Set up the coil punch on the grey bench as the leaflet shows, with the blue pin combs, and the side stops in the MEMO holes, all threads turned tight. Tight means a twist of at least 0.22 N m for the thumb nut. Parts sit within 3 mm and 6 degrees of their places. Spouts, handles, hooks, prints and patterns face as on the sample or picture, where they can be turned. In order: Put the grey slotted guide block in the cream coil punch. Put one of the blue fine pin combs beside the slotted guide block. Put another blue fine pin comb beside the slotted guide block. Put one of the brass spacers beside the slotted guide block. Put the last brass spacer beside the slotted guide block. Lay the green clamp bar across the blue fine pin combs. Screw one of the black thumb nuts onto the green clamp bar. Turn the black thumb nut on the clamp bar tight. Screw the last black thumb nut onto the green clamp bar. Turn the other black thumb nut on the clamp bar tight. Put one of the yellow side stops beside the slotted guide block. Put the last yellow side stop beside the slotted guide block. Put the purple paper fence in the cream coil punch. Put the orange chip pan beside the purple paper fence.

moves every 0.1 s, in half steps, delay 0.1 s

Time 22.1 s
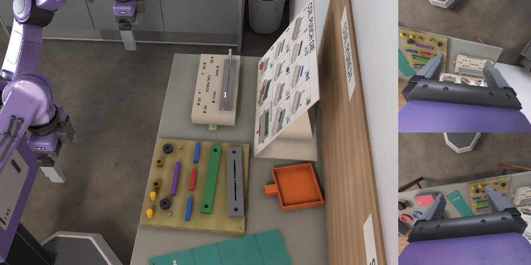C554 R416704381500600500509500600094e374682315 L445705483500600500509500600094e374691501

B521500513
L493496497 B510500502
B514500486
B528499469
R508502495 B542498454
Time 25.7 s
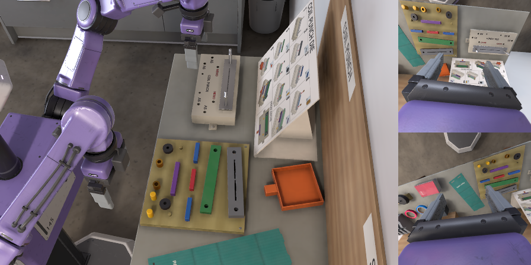C554 R440703362500600500524500597094e390682304 L486705460500600500524500597094e418691488

R472500430
R465500421
R467500426501502498500e425492459
R477502451e436486480
Re457486497
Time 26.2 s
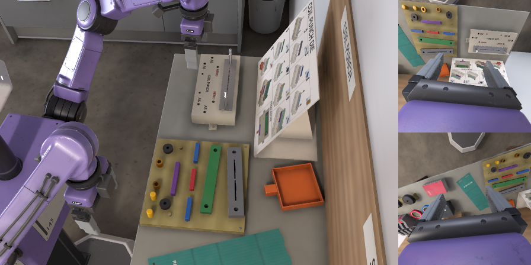C554 R434704346501600501525499597094e378682293 L486705459500600500524500597094e419691488

hold
R502500501
hold
hold
hold
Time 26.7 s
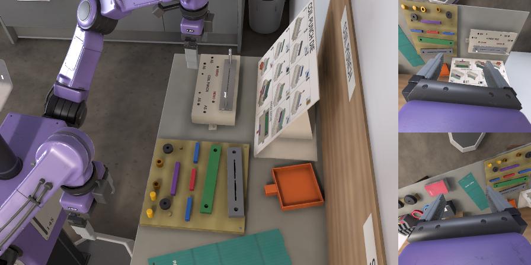C554 R434704346501600501525499597094e376681293 L486705460500600500524500597094e419691488

hold
hold
L499500502
hold
hold
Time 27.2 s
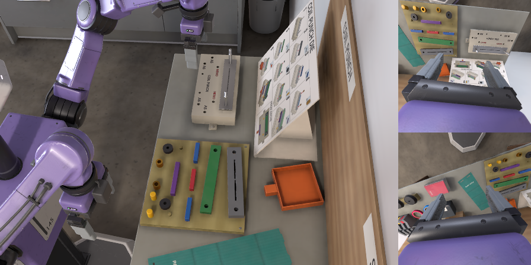C554 R434704346501600500525499597094e376681293 L485705460500600500524500597094e418691488

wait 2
L502502501501504498500
L503504504504510497500
L506510505509518495500
L509516509512528495500
L513520511517540493500
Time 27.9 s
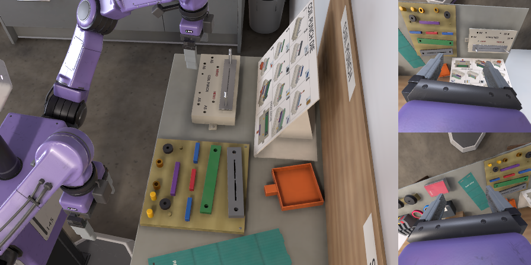C554 R434704346501600500525499597094e376681293 L486706460502600503531497595094e418692489

L516524512522550491500
L522528513526562488500
L528530511531572486500
L532530507536584486500
L536528500541594484500
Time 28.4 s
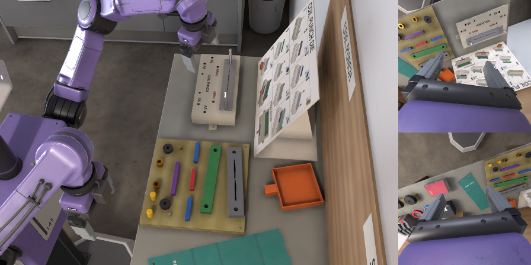C554 R434704346501600500525499597094e376681293 L490711463514597517566478572094e418695492

L539526488546602483500
L543524476552610481500e492522525
L543522458558620482500e489522526
L541518440564628478500e489526528
L532514416570634474500
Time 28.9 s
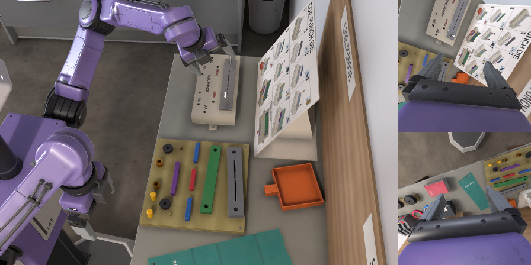C554 R434704346501600501525499597094e376681293 L499717459545584528589455492094e416699498

L520508392578640469500
L502502368585644463500
L487496353582640455500
L489482359560618449500e493536528
L509462386523586449500e494530522
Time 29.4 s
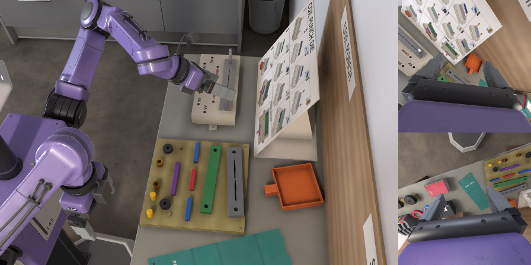C554 R434704346501600500525499597094e376681293 L502718434582556502520474405094e415707504

L534440417486560455500e496526518
L548426439466546461500e499526515
L546416451455542465500e500526513
L538412459452542466500e501524512
L526408466452542466500e501524512
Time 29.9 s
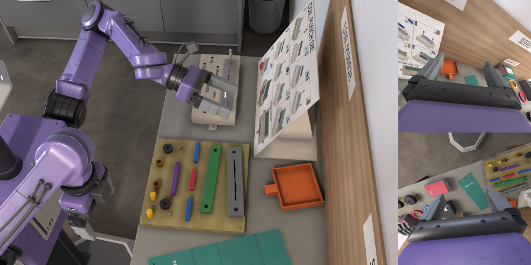C554 R434704346501600500525499597094e376681293 L508705417588525461470467411094e415711507

L514408476452544466500e501524512
L504408487452544466500e501526512
R500500500502500501500 L493412496454546466500e501526512
L479414498460548463500
L453422486475550455500
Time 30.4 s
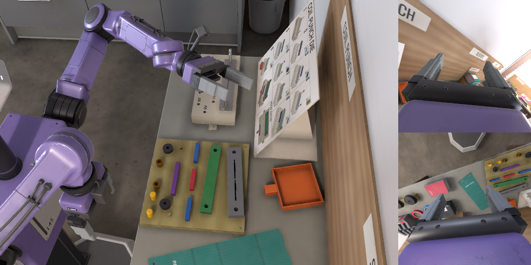C554 R434704346501600501525499597094e377681293 L509686412572487432435454440094e415716509

L420438459499554439500e504496497
L388464434521556430500e503482490
L366496419538560423500e505474485
L353528419548562421500e506474483
L343554425556564414500e509472482
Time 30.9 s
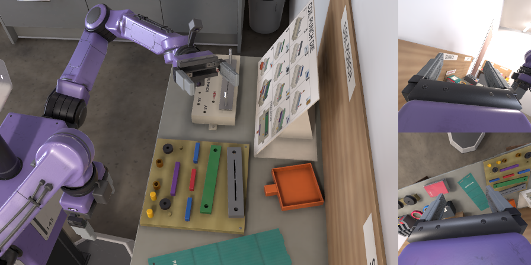C554 R434704346501600501525499597094e377681293 L489676401528470409404495473094e415713507

L339578441559564406500e509474482
L346598460564566402500e509472482
L364616482564566405500e507474481
L388626505567564408500e508474479
L415632528566560414500e507476481
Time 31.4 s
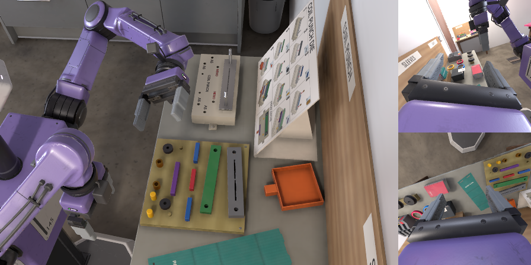C554 R434704346501600501525499597094e377682293 L457695391475513404423557528094e417708504

L444628546567558422500e507476481
L469620563566554428500e507476481
L491606573564550433500e507478481
L509590578561546439500e506480483
L521574579559540444500e506482483
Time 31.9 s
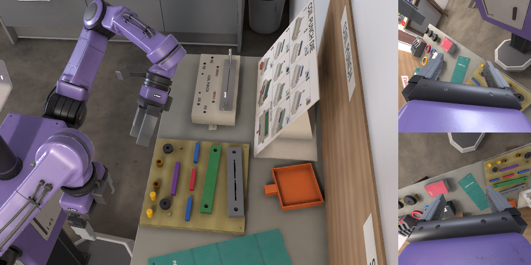C554 R434704346501600501525499597094e377681293 L448720403465570438480560578094e418704501

L531556578557536448500e506482483
L536542576553532455500e505484485
L539528570549528459500e504486487
L541518562542524465500e503488488
L538508554537520469500e503488490
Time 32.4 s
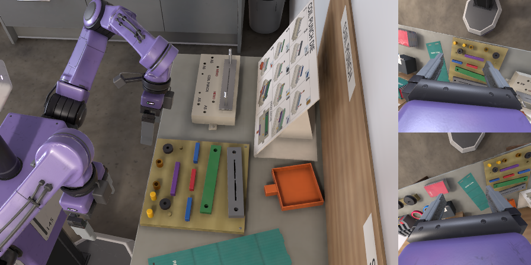C554 R434704346501600501525499597094e377681293 L454731419484596477518526595094e419702498

L533502545530516475500e503490490
L527498536526514479500e502492492
L521498526519510485500e501494494
L514498518514506489500e502496496
hold
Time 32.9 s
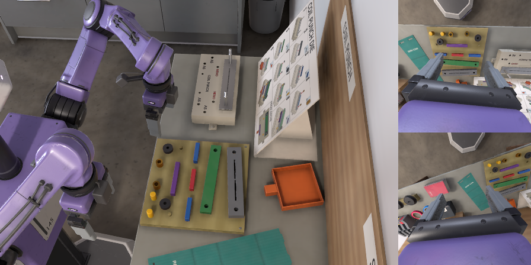C554 R434704346501600501525499597094e377681293 L461732427498600498531503595094e419700497

hold
hold
hold
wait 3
L513510495500510500462
L529524490500522500500e531518491
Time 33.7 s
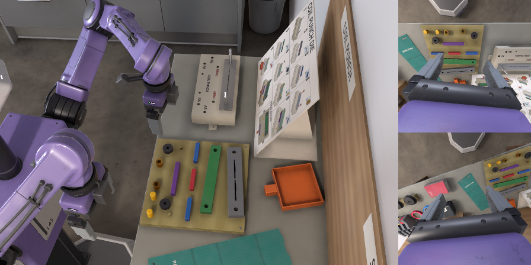C554 R434704346501600501525499597094e377681293 L461732428500600500532500595091e420700496

L558548477500544500500e555528483
L583568467500564500500e572536471
L603586459500580500500e584544461
L612596453500588500500e588552452
L616600450498592499500
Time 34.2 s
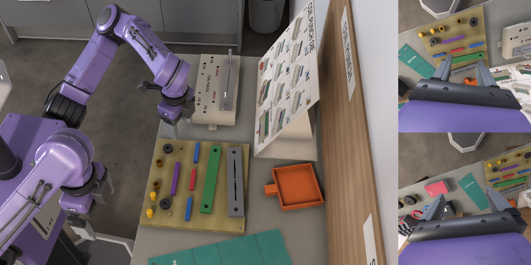C554 R434704346501600501525499597094e377681293 L476743422500600501566500575056e434707490

L618602451498596499500
L611600454498606499500
L605598458499610497500e567572439
L592594463499584497500e556572445
L575588470499550497500
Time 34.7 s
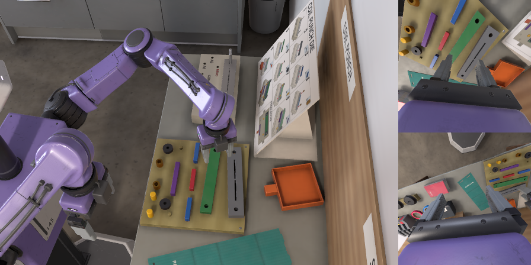C554 R434704346501600501525499597094e377681293 L497762413499600501598501519056e448718479

L550570480499522497500
L529550487
L512530495
L504516497
L501508498
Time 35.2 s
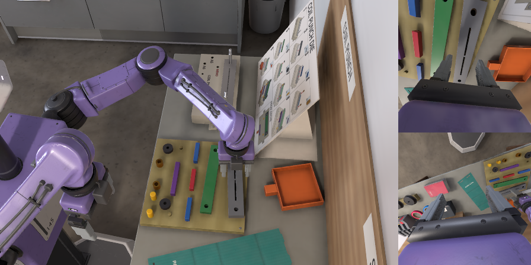C554 R434704346501600501525499597094e377681293 L508776409500600500600500496056e454727472

hold
hold
hold
hold
L500512500
L500526500
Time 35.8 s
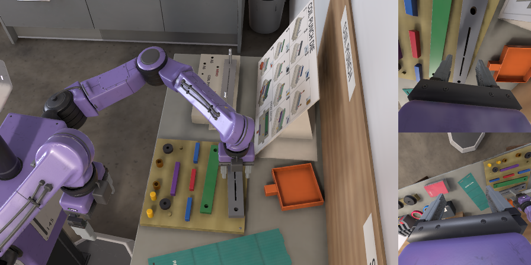C554 R434704346501600501525499597094e377681293 L508777409500600500600500496056e454727472

L497540501
L498544499
L499544502e501522507
L500538500e503524504
L500526500
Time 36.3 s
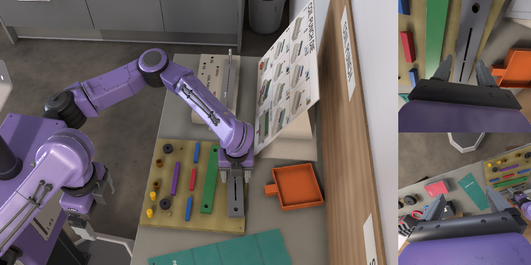C554 R434704346501600501525499597094e377681293 L508785409500600500600500496056e454731473

L498516499
hold
hold
L500502500
hold
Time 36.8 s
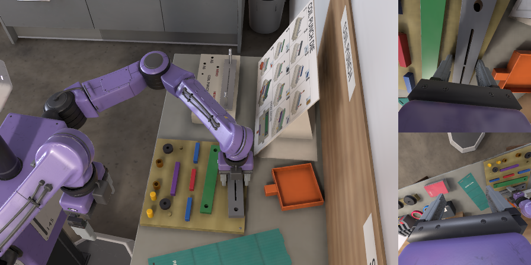C554 R434704346501600501525499597094e377682293 L508788409500600500600500496056e455732473

hold
hold
hold
L500498500500502500460
L500498500500500500460
L500500500500500500460
